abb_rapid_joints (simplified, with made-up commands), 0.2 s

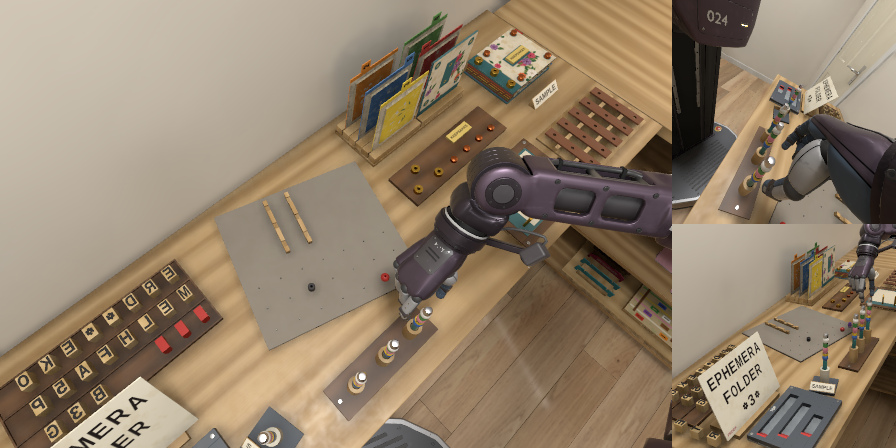R joints 97 56 -98 114 127 -69 -47, 365 -115 162, -20 -4 -98, -19 98 0, 29, tips 13 10 104, 13 68 105, 5 36 62, -8 34 56, -18 32 50. Torso joints 619. Camera 269 70 737, 39 -18 -90, -37 -93 3
MoveAbsJ [96.7,55.9,-97.5,113.6,127.4,-68.7,-47.5], v10, fine, tool0;
g_MoveTo 29.5;
Set_thumb [12.8,10.2,104.4];
Set_index [12.7,68.2,105.3];
Set_middle [4.8,36.4,62.2];
Set_ring [-8.3,33.9,55.5];
Set_little [-18.0,32.4,49.7];
Set_torso [618.6];

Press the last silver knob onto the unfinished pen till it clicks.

MoveAbsJ [98.9,51.8,-95.4,106.2,130.6,-73.2,-48.3], v200, fine, tool0;
Set_thumb [13.0,10.2,104.6];
Set_index [12.9,68.0,105.5];
Set_middle [4.8,36.5,61.6];
Set_ring [-8.3,34.0,55.2];
Set_little [-17.8,32.4,49.6];
